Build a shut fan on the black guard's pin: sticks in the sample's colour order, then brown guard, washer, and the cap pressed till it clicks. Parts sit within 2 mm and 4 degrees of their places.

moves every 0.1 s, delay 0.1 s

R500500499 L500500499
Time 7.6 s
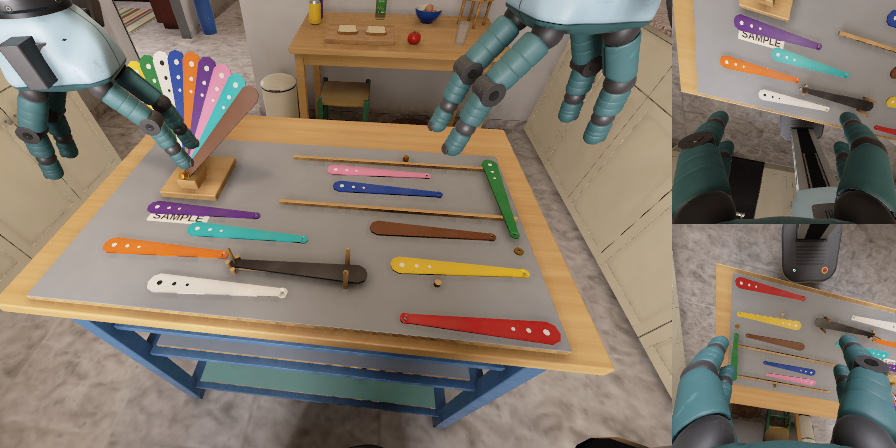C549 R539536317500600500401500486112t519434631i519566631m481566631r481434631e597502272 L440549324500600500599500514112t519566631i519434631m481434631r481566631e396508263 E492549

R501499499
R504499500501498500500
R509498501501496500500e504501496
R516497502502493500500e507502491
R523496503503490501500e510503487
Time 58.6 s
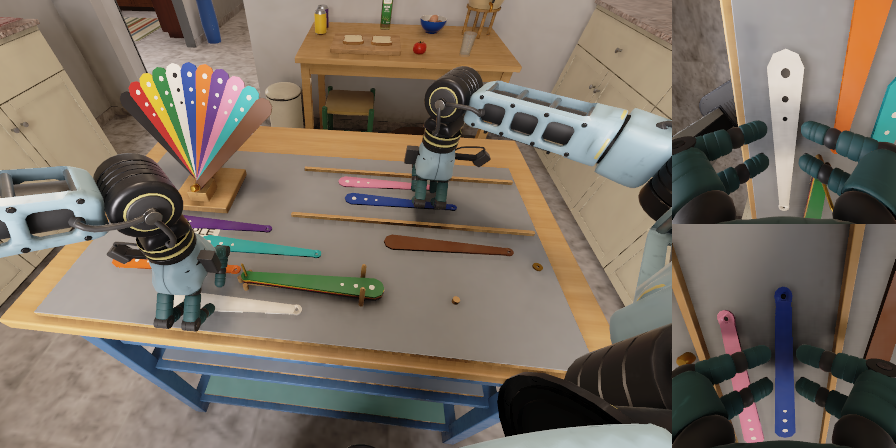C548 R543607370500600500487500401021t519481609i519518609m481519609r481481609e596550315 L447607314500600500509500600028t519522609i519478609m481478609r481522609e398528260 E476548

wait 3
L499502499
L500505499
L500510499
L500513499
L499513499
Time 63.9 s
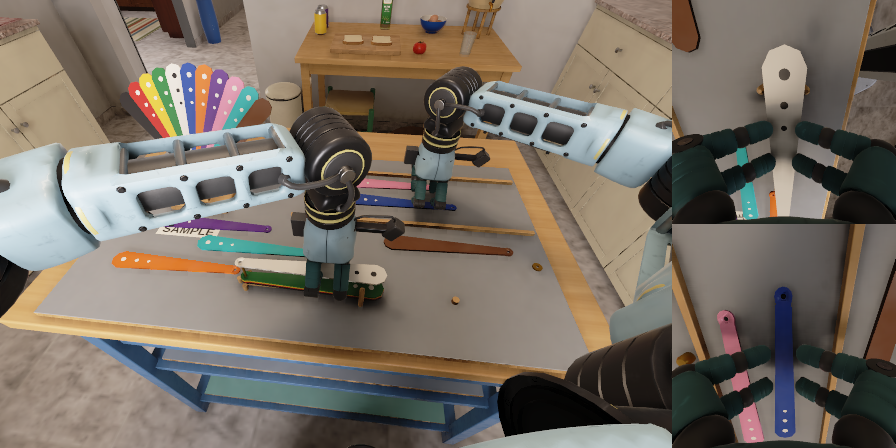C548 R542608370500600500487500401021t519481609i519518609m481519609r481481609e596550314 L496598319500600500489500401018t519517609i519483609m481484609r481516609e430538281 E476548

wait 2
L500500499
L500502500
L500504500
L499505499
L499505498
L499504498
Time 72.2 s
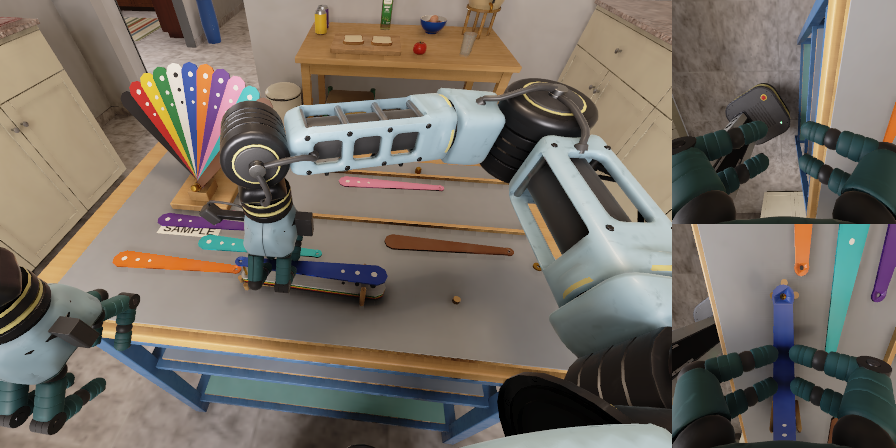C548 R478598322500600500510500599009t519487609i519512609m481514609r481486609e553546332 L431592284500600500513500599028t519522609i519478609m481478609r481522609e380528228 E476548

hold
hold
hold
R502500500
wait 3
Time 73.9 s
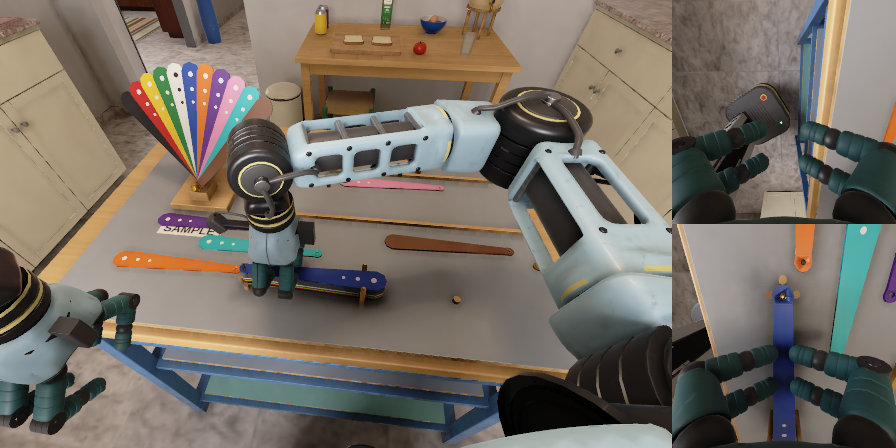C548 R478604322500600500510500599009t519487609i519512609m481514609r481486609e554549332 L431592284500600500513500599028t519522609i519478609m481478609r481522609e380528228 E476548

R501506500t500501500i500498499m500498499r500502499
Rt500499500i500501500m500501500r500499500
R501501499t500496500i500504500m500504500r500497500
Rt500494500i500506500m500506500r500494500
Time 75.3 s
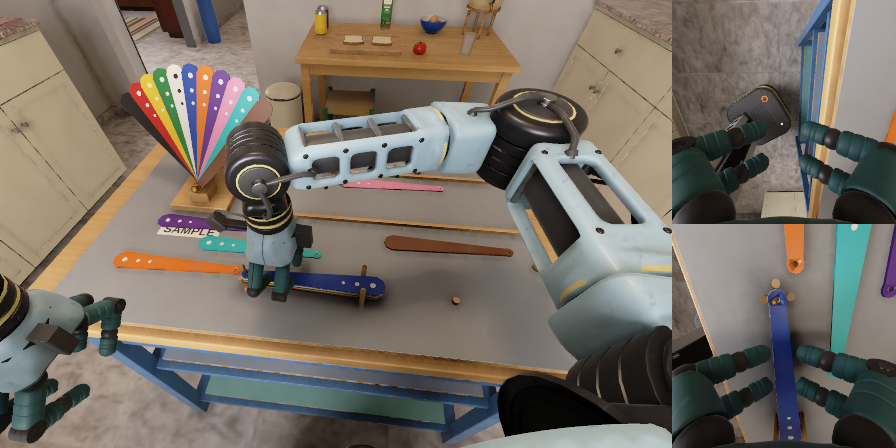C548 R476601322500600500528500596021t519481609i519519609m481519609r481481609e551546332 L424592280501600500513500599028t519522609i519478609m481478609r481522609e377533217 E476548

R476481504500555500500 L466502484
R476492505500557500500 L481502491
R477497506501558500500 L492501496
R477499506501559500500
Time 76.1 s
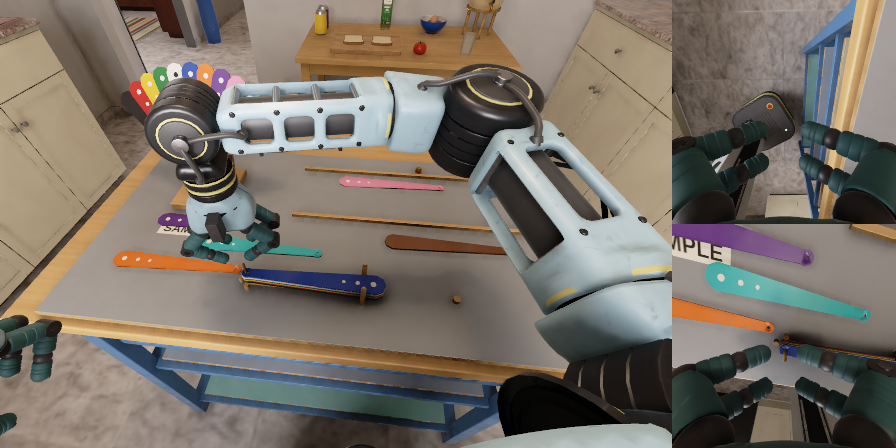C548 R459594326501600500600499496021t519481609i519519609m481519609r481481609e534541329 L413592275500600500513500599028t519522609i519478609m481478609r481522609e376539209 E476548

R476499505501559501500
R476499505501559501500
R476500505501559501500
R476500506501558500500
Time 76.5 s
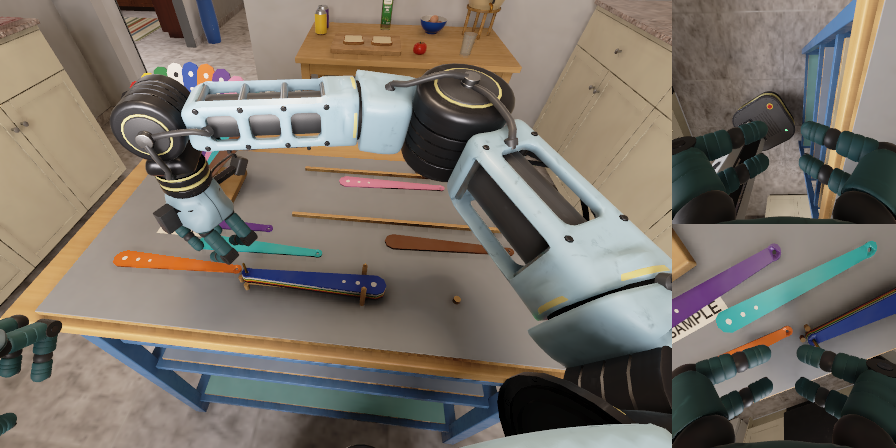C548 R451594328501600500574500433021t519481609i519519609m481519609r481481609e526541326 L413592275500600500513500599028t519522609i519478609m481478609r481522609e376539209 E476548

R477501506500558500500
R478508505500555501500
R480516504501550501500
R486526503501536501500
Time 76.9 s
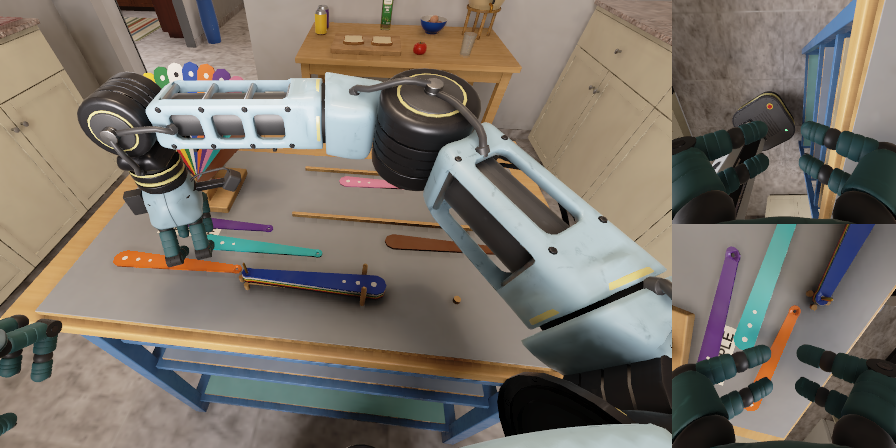C548 R443595330501600499524499403021t519481609i519519609m481519609r481481609e519541323 L413592275500600500513500599028t519522609i519478609m481478609r481522609e376539209 E476548

R492531502501522500500
R498528501
R501520500
R501511499500501501500
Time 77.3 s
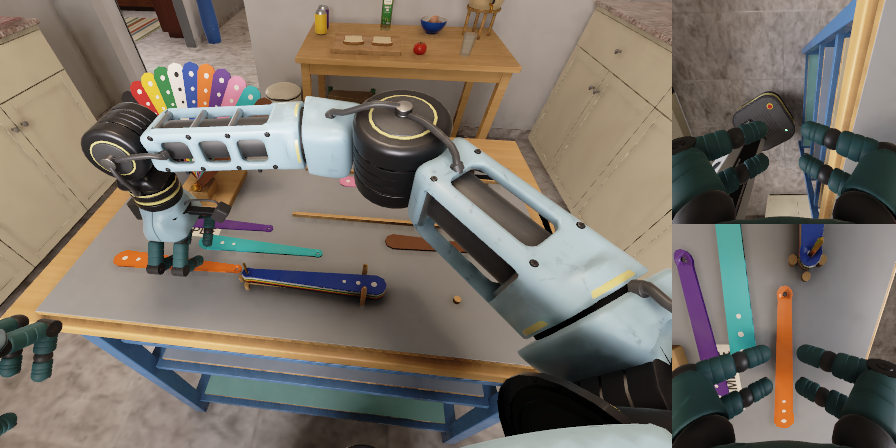C548 R439606331501600500490500401021t519481609i519519609m481519609r481481609e515546321 L413592275500600500513500599028t519522609i519478609m481478609r481522609e376539209 E476548

hold
hold
hold
hold
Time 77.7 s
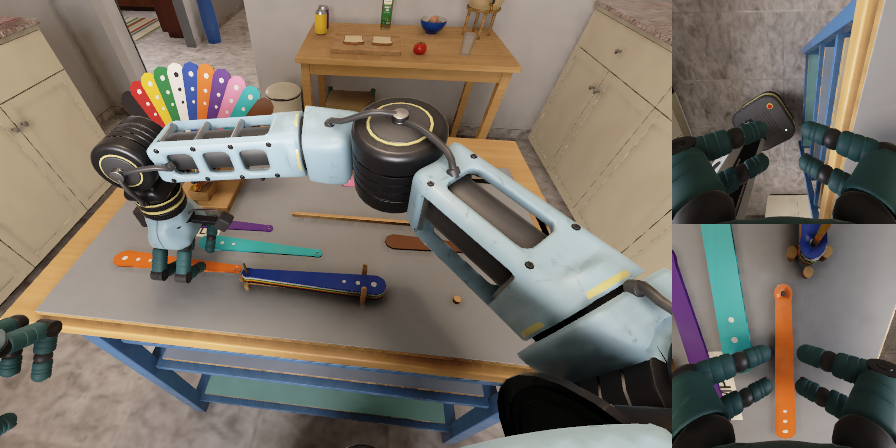C548 R439608331500600500489500401021t519481609i519519609m481519609r481481609e515547322 L413592275500600500513500599028t519522609i519478609m481478609r481522609e376539209 E476548

hold
hold
L503499500
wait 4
R502502499
R503504499
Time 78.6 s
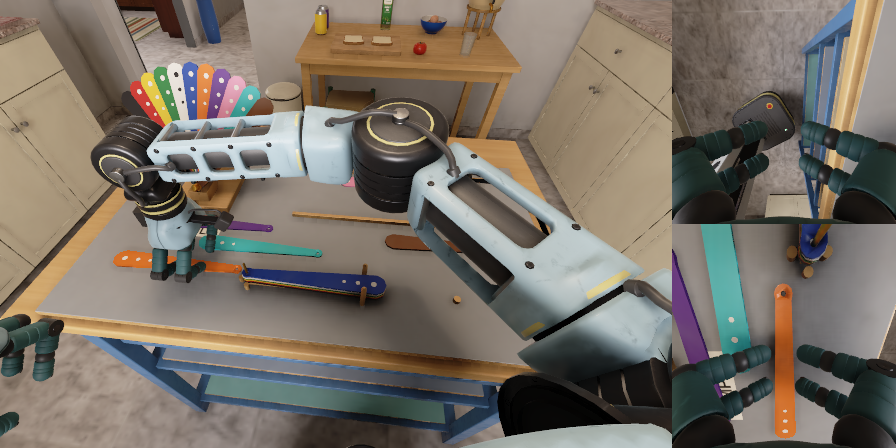C548 R439608331500600500489500401021t519481609i519519609m481519609r481481609e515547322 L414592276500600500513500599028t519522609i519478609m481478609r481522609e376539209 E476548

R503509499
R503512499
R502512499
R502509499t500505500i500495500m500495500r500505500
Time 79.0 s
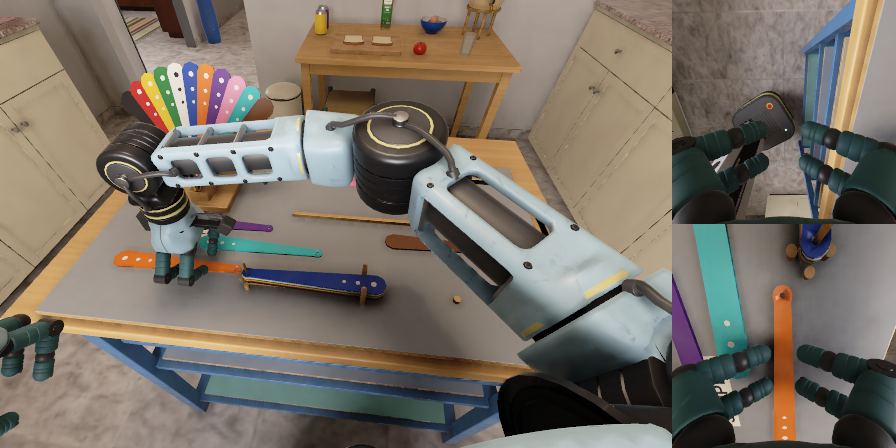C548 R439610331500600500489500401021t519481609i519519609m481519609r481481609e515548322 L414592276500600500513500599028t519522609i519478609m481478609r481522609e376539209 E476548

R501505499
Rt500505500i500495500m500495500r500505500
Rt500505500i500495500m500495500r500500499
Rt500501500i500495500m500501500r500499500
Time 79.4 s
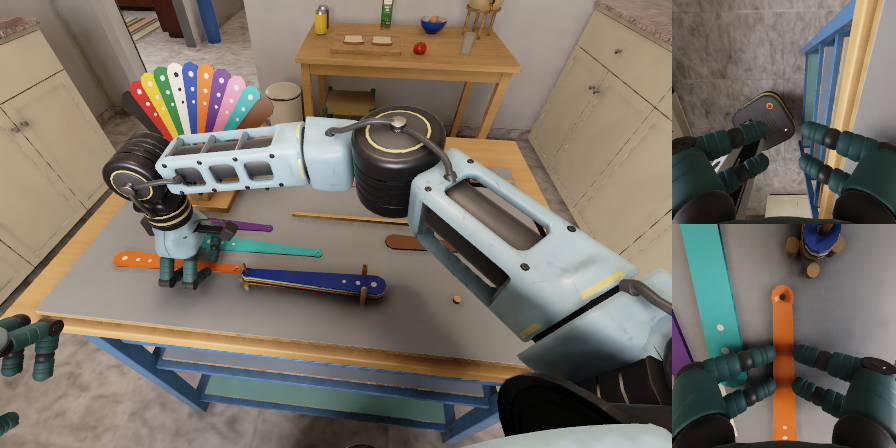C548 R439613331500600500489500401011t519486609i519514609m481514609r481485609e515549322 L414592276500600500513500599028t519522609i519478609m481478609r481522609e376539209 E476548

Rt500499500i500495500m500501500 L501499500
Rt500501499i500499499m500499499r500501500
Rt500504498i500498498m500496498r500504498
Rt500505497i500495496m500493496r500506496
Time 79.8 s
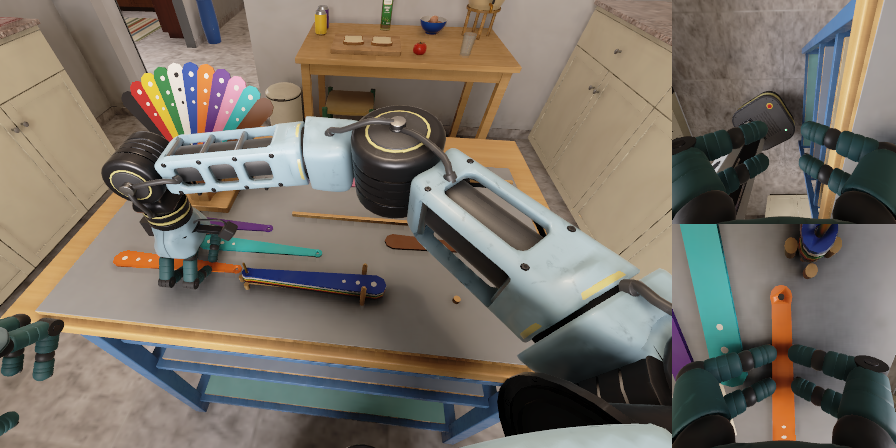C548 R439612331501600500489500401009t519487609i519511609m481514609r481485609e515549322 L414592276500600500513500599028t519522609i519478609m481478609r481522609e376539209 E476548

Rt500505497i500493495m500493496r500506496
hold
Ri500493496r500506497
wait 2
R501494500
R502484500500498501500
R505468499500490501500e506482502
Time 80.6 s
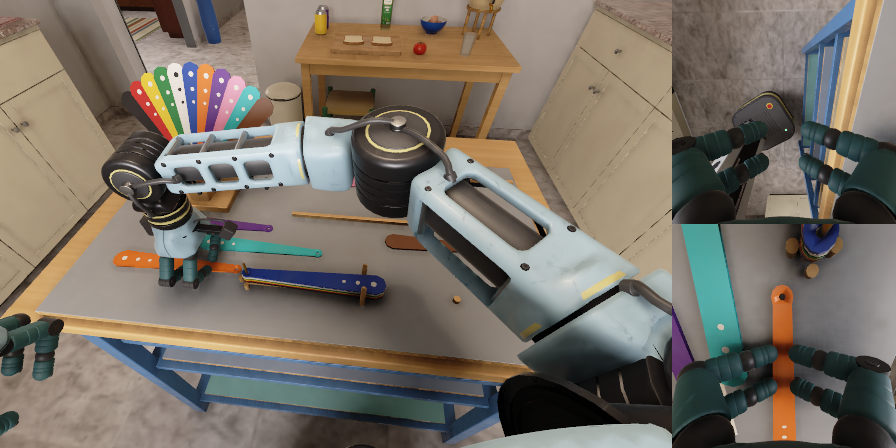C548 R439611331500600500490500401009t519487609i519512609m481513609r481485609e515548322 L414592276500600500513500599028t519522609i519478609m481478609r481522609e376538209 E476548

R510457497500480500500
R517455495500466500500
R522462494500454500500
R525476495500447500500
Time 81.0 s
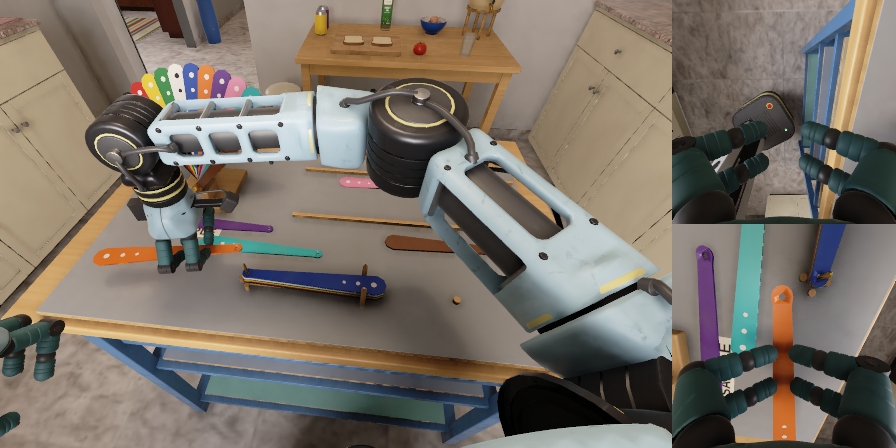C548 R443599330500600500516500401009t519487609i519512609m481513609r481485609e518542323 L414592276500600500513500599028t519522609i519478609m481478609r481522609e376539209 E476548

R526488494500443499500
R526496494500443499500
R526499493500442500500
R526500494500442500500
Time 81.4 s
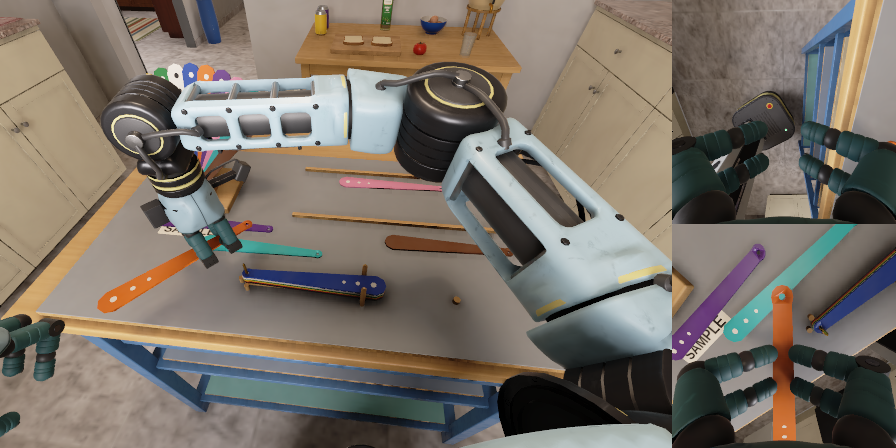C548 R452595328500600500579501438009t519487609i519512609m481513609r481485609e529540328 L414592276500600500513500599028t519522609i519478609m481478609r481522609e376539209 E476548

R526499494500442500500
R526499494500443499500
R526500493500443499500
R526500493500442499500
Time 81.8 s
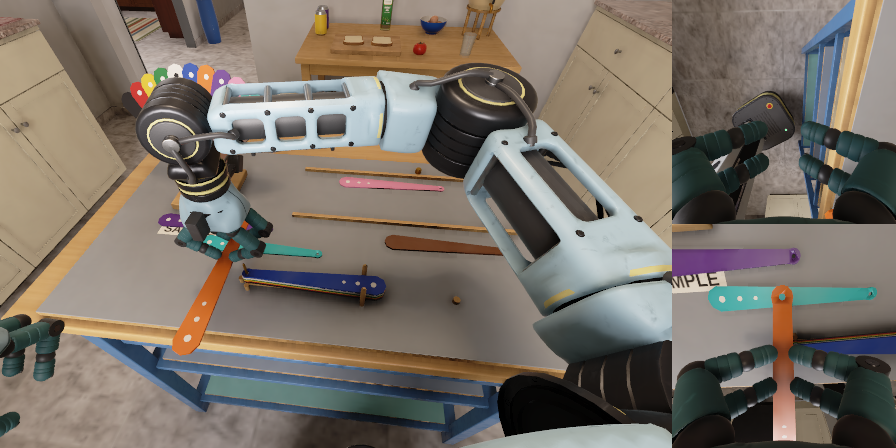C548 R460594326500600501600500502009t519487609i519512609m481513609r481485609e537541330 L414592276500600500513500599028t519522609i519478609m481478609r481522609e376539209 E476548

R526500493500442500500
R526499494500442500500
R526500494500443500500
R526500494500443499500
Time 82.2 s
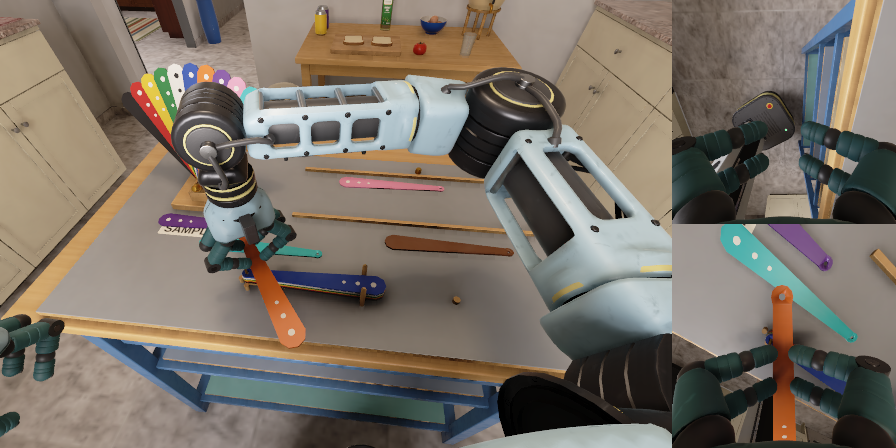C548 R468595324499600501582500558009t519487609i519512609m481513609r481485609e544543331 L414592276500600500513500599028t519522609i519478609m481478609r481522609e376539209 E476548

R525500494500443499500e522502501
R523501494500448499500e519500500
R520503495500456499500e517502500
R514507496500471499500
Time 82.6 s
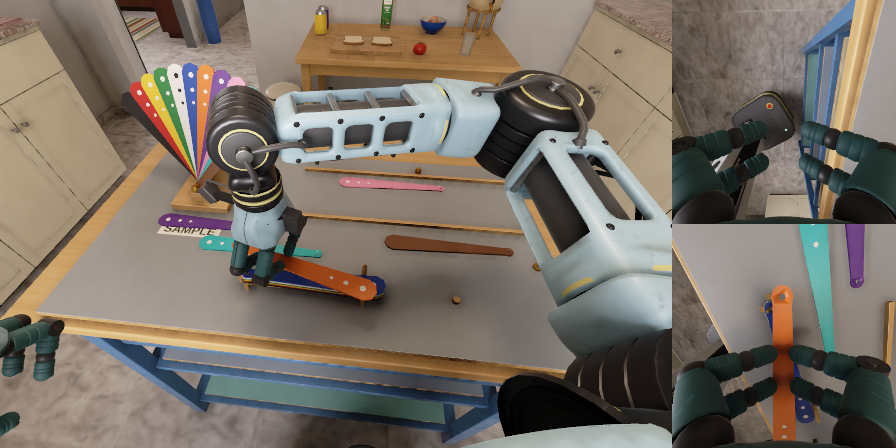C548 R477595322499600501525499597009t519487609i519512609m481513609r481485609e553544332 L414592276500600500513500599028t519522609i519478609m481478609r481522609e376539209 E476548

R508509498499484500500
R503509499
R501507500
hold
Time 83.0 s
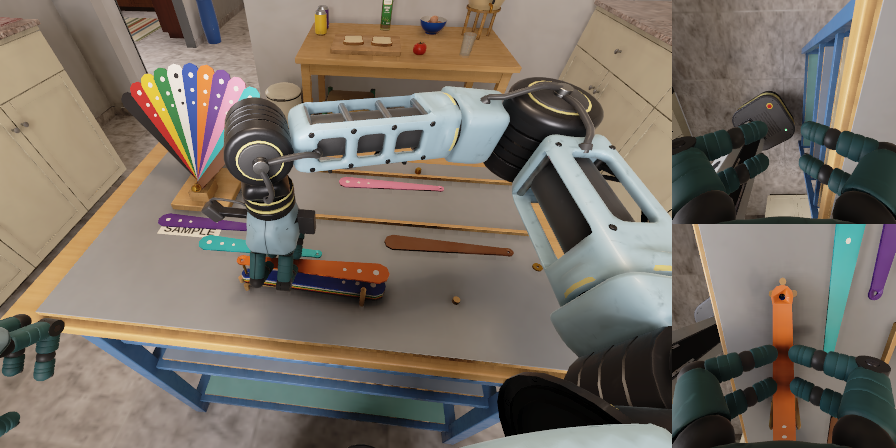C548 R478598322499600500511500599009t519487609i519512609m481513609r481485609e555546332 L414592276500600500513500599028t519522609i519478609m481478609r481522609e376539209 E476548

R501502499
hold
hold
Rm500492495
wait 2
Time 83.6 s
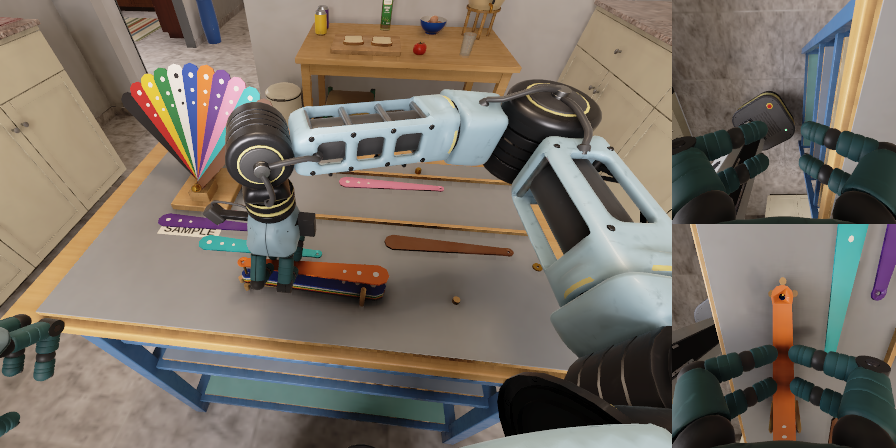C548 R478599322499600500511500599009t519487609i519512609m481513609r481485609e555546332 L414592276500600500513500599028t519522609i519478609m481478609r481522609e376539209 E476548

R500499500
R500500500
R500502500
R501504500
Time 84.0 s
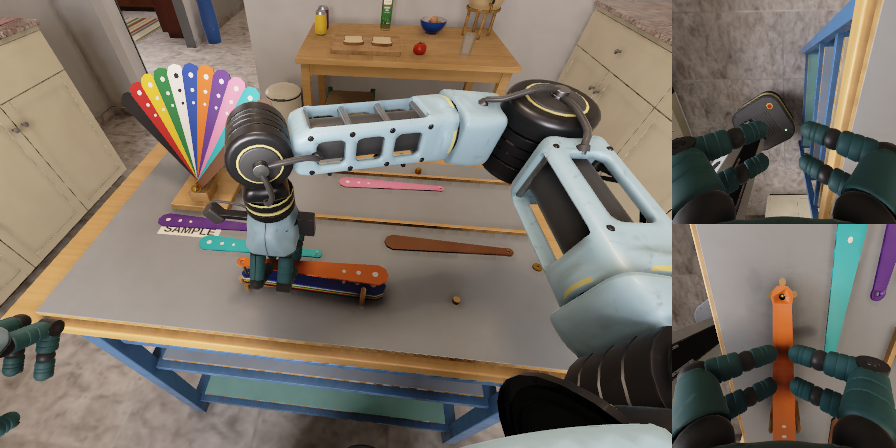C548 R478599322499600500511500599009t519487609i519512609m481513609r481485609e554546332 L414592276500600500513500599028t519522609i519478609m481478609r481522609e376539209 E476548

R501507500
R501511500
R501515499
R501515499
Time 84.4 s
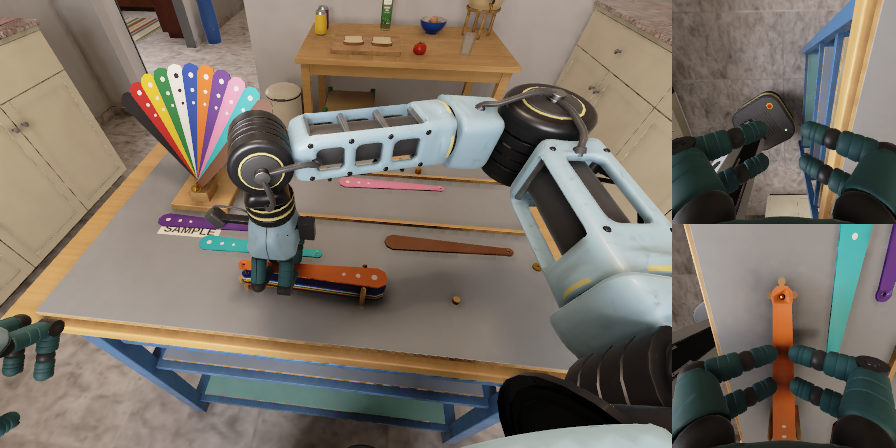C548 R478602322499600500511500599009t519487609i519512609m481513609r481485609e554547332 L414592276500600500513500599028t519522609i519478609m481478609r481522609e376539209 E476548

R501513499
R501509499t500503498i500497498m500496497r500503498
R501505500t500499500i500499500m500501500r500501500
Rt500498500i500502500m500502500r500498500
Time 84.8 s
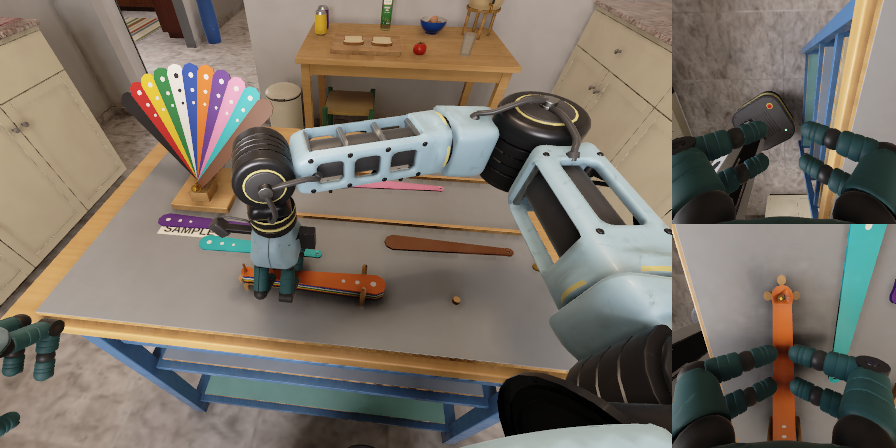C548 R478606322499600500511500599009t519487609i519512609m481513609r481485609e554549332 L414592276500600500513500599028t519522609i519478609m481478609r481522609e376539209 E476548

Rt500495500i500505500m500505500r500495500
Rt500495500r500494500
R501500499i500506500r500497500
hold
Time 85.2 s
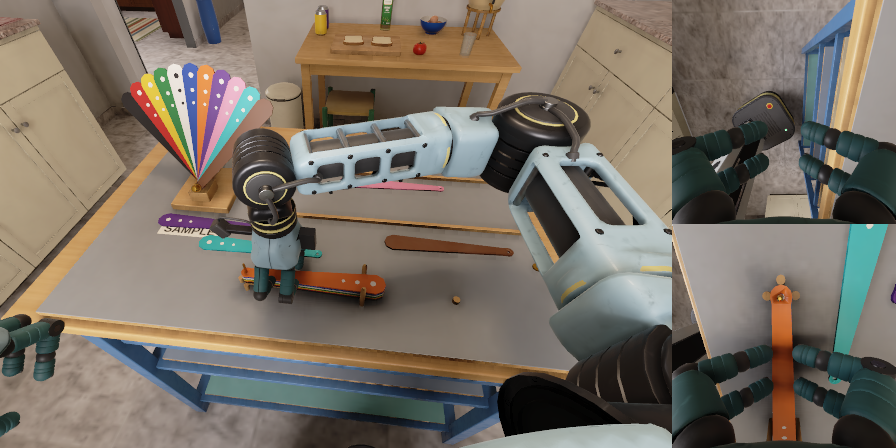C548 R478606322499600500511500599017t519482609i519516609m481517609r481481609e554549332 L414592276500600500513500599028t519522609i519478609m481478609r481522609e376539209 E476548

Ri500502500m500501500
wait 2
R499492501500505500500r500501500
R497484504500512500500
R493472509500526500500
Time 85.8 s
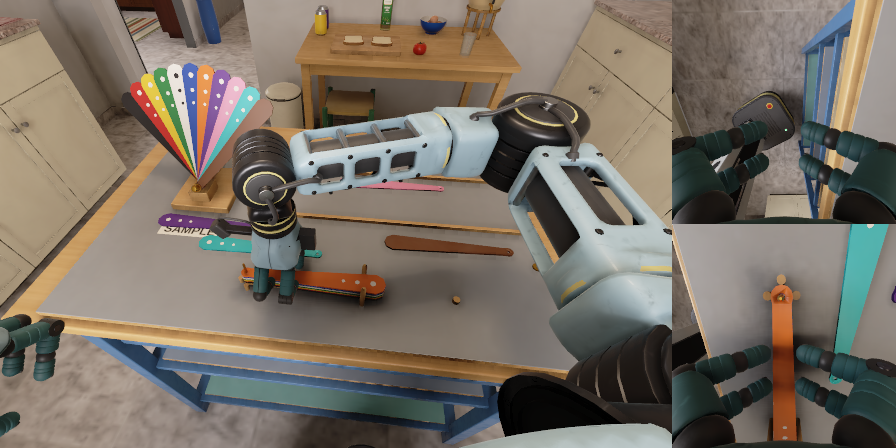C548 R478605322499600500514500599021t519481609i519519609m481519609r481481609e554549332 L414592276500600500513500599028t519522609i519478609m481478609r481522609e376539209 E476548

R489467514500540500500
R486472517500550500500
R484483519500555500500
R484493520500557500500
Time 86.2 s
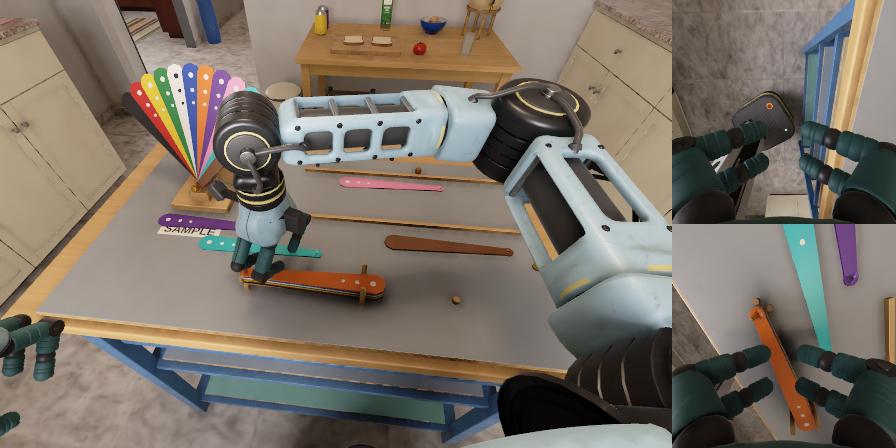C548 R474596327500600500557501582021t519481609i519519609m481519609r481482609e550545332 L414592276500600500513500599028t519522609i519478609m481478609r481522609e376539209 E476548

R484497520500558500500e483492498
R485499520501558500500e483494498
R484499520501558500500e481496498
R484499520501558500500e480499498
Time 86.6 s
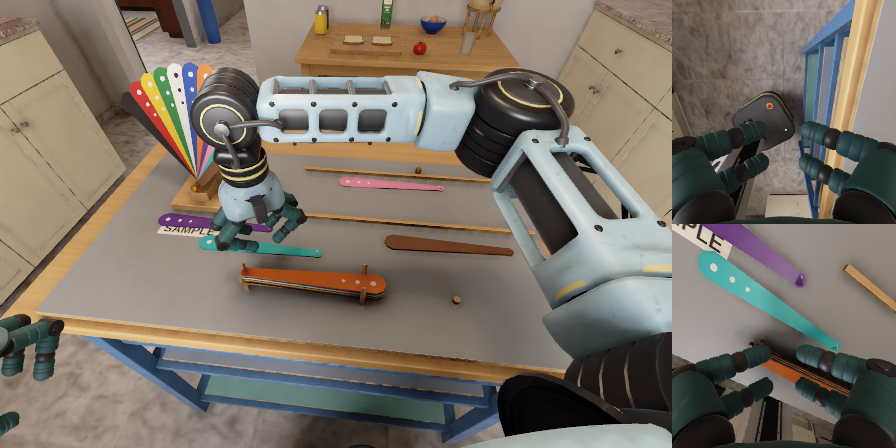C548 R468594334500600500596500528021t519481609i519519609m481519609r481482609e544542331 L414592276500600500513500599028t519522609i519478609m481478609r481522609e376538209 E476548

R484499520501558500500e481499497
R484500520501558501500e482497496
R484500520501558501500
R485499520501558501500
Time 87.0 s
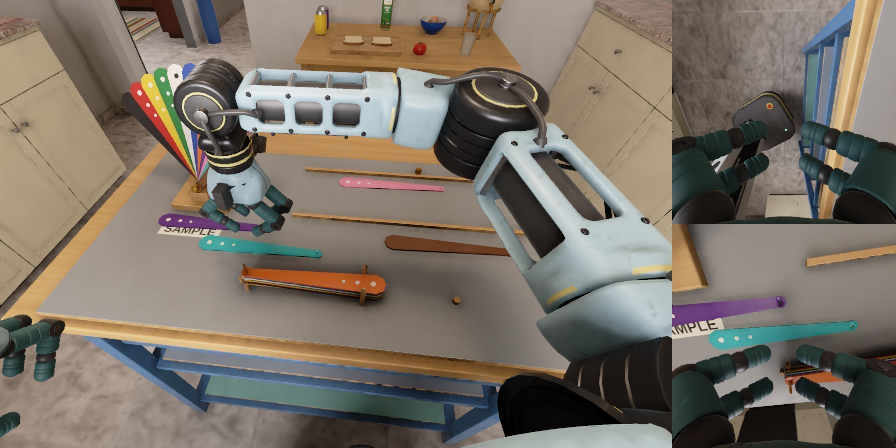C548 R462594341500600500592500461021t519481609i519519609m481519609r481482609e537542330 L414592276500600500513500599028t519522609i519478609m481478609r481522609e376539209 E476548

R485499520500558500500
R485500520500558500500
R484502520500558500500
R485508519501555500500
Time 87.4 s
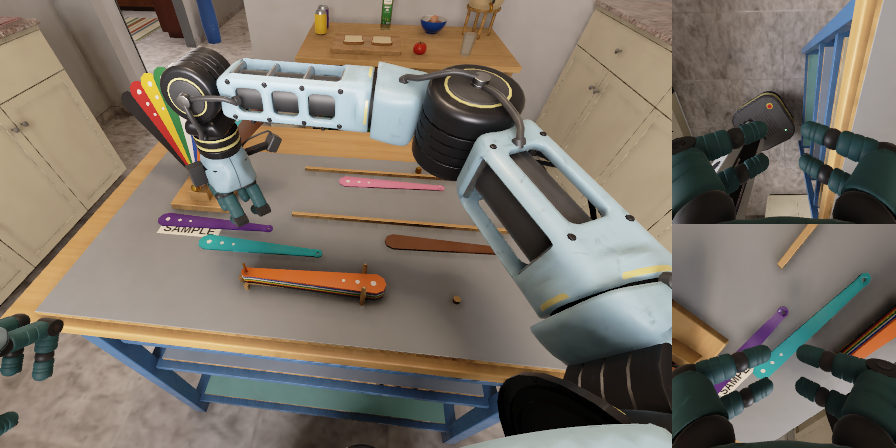C548 R457594348500600499554499416021t519481609i519519609m481519609r481482609e531541328 L414592276500600500513500599028t519522609i519478609m481478609r481522609e376539209 E476548

R487516517501549500500
R491526512501535501500
R495532507501521501500
R499528503501510501500
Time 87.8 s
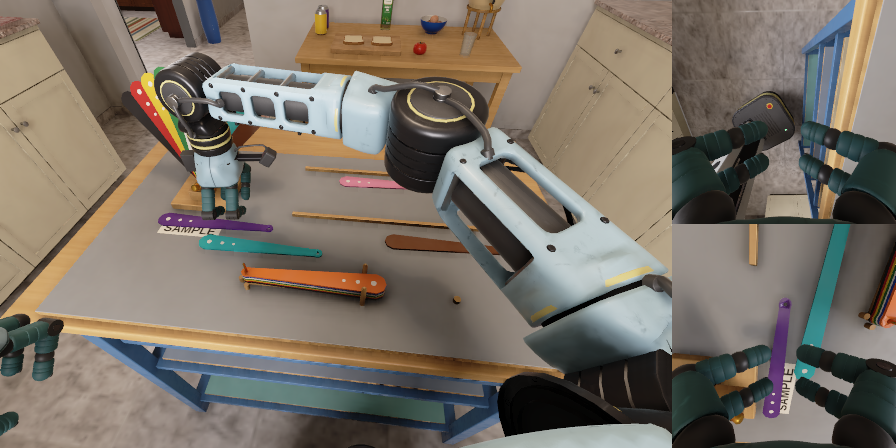C548 R452599354501600499498499400021t519481609i519519609m481519609r481482609e523544326 L414592276500600500513500599028t519522609i519478609m481478609r481522609e376539209 E476548

R501520500
hold
R502504499
hold
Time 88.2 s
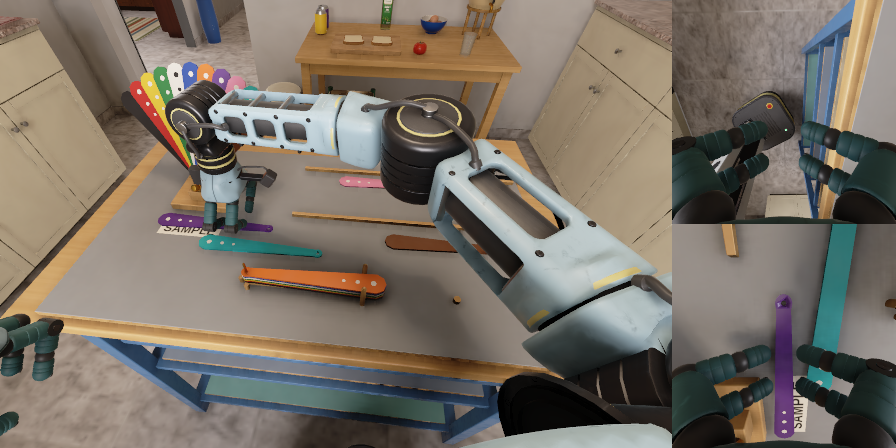C548 R451607354500600500489500401021t519481609i519519609m481519609r481482609e523548326 L414592276500600500513500599028t519522609i519478609m481478609r481522609e376539209 E476548

hold
hold
R501502499
R502504499
R502509499
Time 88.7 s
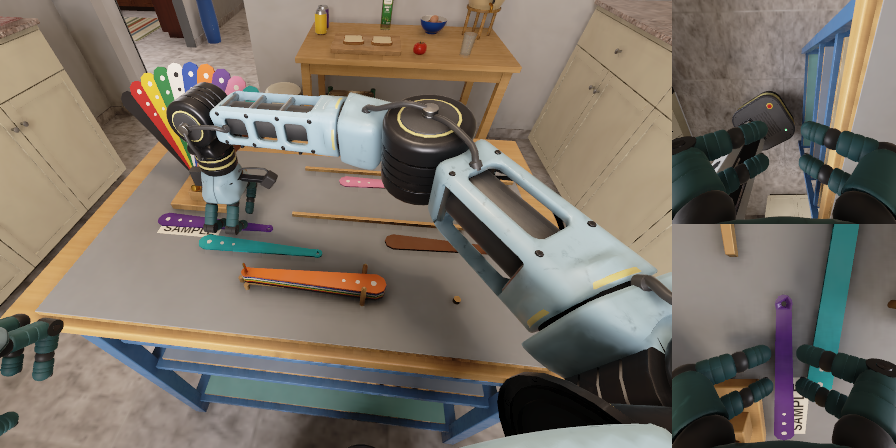C548 R451608354500600500489500401021t519481609i519519609m481519609r481482609e523548326 L414592276500600500513500599028t519522609i519478609m481478609r481522609e376539209 E476548

R502513499500501500500
R501513499
R501510499t500505500i500495500m500495500r500505500
R501505500500500500500
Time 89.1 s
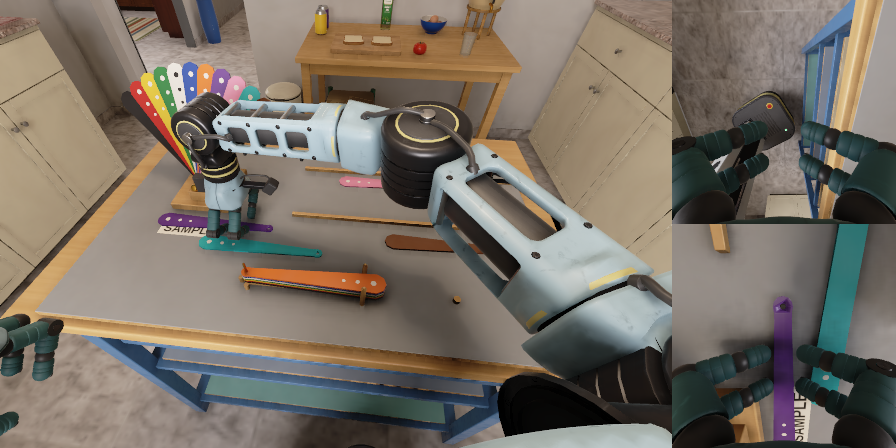C548 R452611354500600500489500401021t519481609i519519609m481519609r481482609e523550326 L414592276500600500513500599028t519522609i519478609m481478609r481522609e376539209 E476548

Rt500505500i500495500m500495500r500505500
Rt500505500i500495500m500495500r500505500
R502500499t500505500i500495500m500501500r500499500
Rt500500499i500499499m500499499r500501499
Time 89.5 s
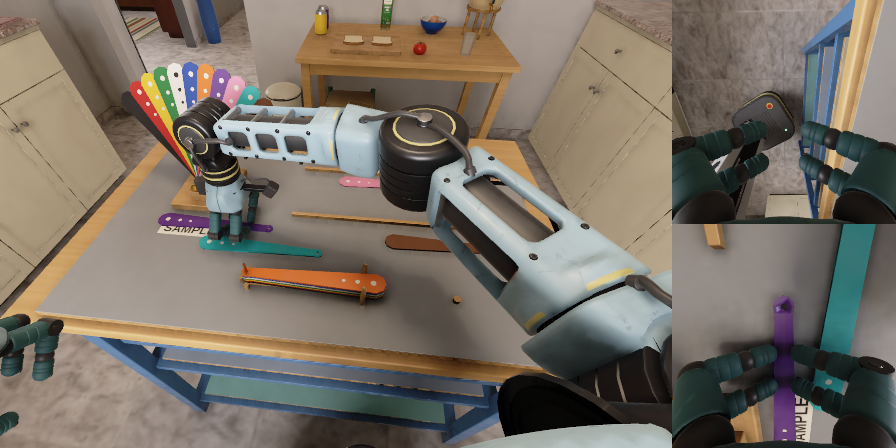C548 R451612355500600500489500401008t519488609i519513609m481514609r481486609e522550326 L414592276500600500513500599028t519522609i519478609m481478609r481522609e376539209 E476548

Rt500501498i500498498m500497498r500503498
Rt500503497i500495496m500494497r500506497
Rm500494497r500506497
Ri500494496m500494496r500507496
hold
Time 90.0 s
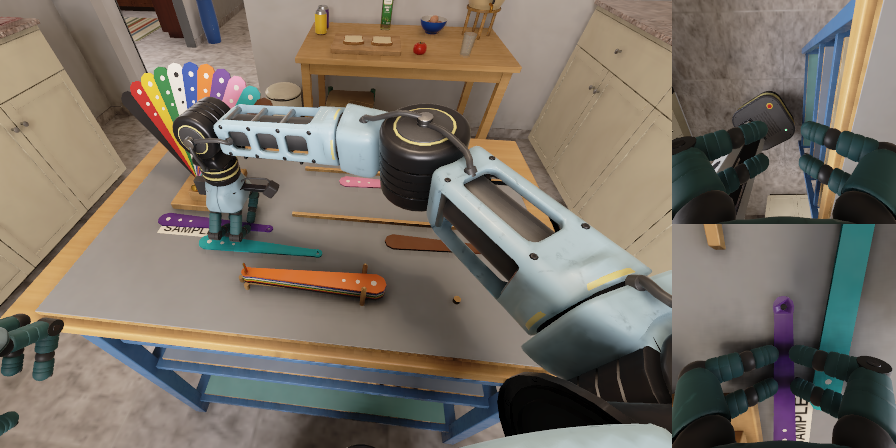C548 R451612355500600500489500401008t519488609i519512609m481514609r481486609e523550326 L414592276500600500513500599028t519522609i519478609m481478609r481522609e376539209 E476548

hold
R502493499
R502484499500498500500
R504468496500490500500
R506457492500480500500
R511455487500466500500
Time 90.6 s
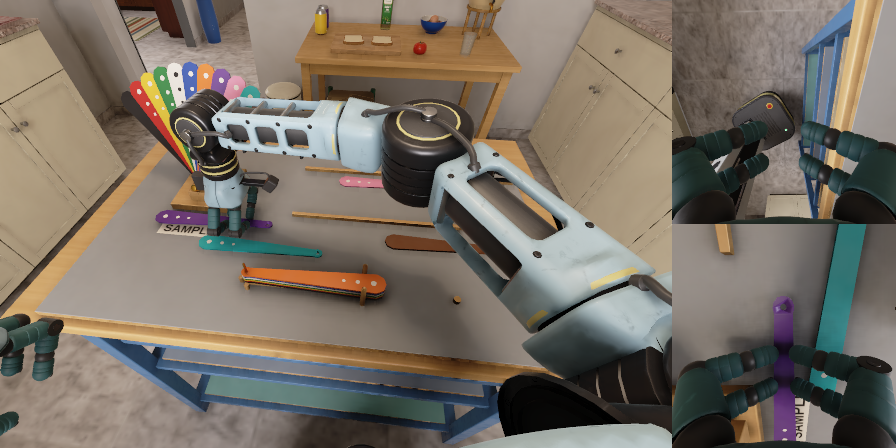C548 R452606354500600500495500400008t519488609i519512609m481514609r481486609e524546326 L414592276500600500513500599028t519522609i519478609m481478609r481522609e376539209 E476548

R514462483500454500500
R516476480500447500500
R517488479499443499500
R517496479499442499500
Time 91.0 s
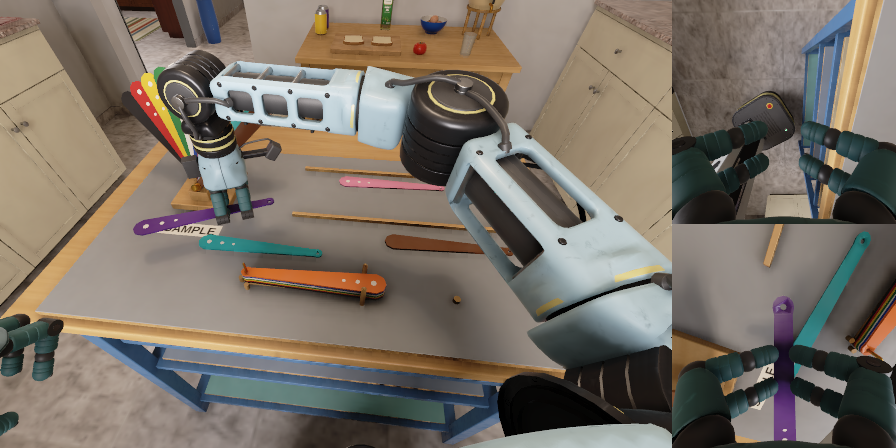C548 R455595349500600501538501408008t519488609i519512609m481514609r481486609e530542328 L414592276500600500513500599028t519522609i519478609m481478609r481522609e376539209 E476548

R517499479499442499500
R517500479500443500500
R517499479500443500500
R517499479499442500500
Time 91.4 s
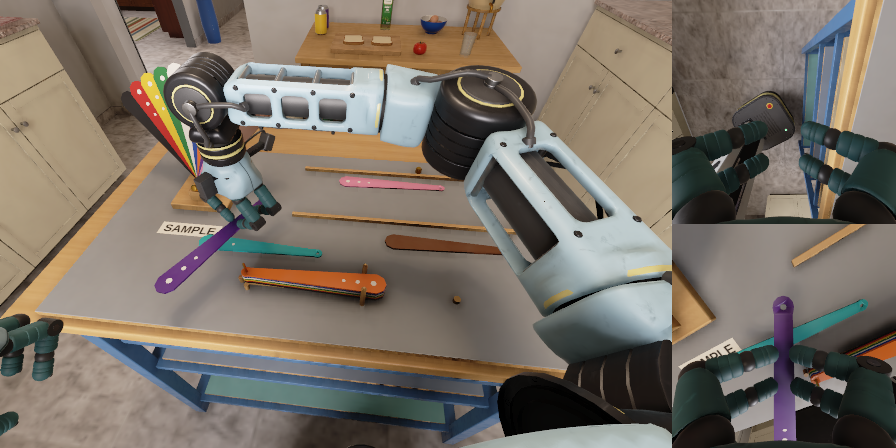C548 R461594341500600501592500460008t519488609i519512609m481514609r481486609e538542330 L414592276500600500513500599028t519522609i519478609m481478609r481522609e376539209 E476548

R517500479499442500500
R517500479499442500500
R517500479500443500500e516501502
R517499479500443499500e514498501
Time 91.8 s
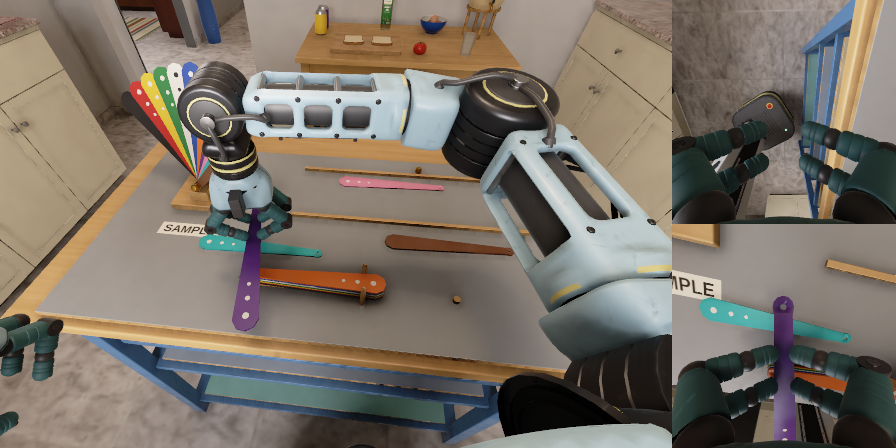C548 R466594335500600500598500519008t519488609i519512609m481514609r481486609e543543331 L414592276500600500513500599028t519522609i519478609m481478609r481522609e376539209 E476548

R517499478500442499500
R517499478499442499500
R516500479499443500500
R515501481499448500500
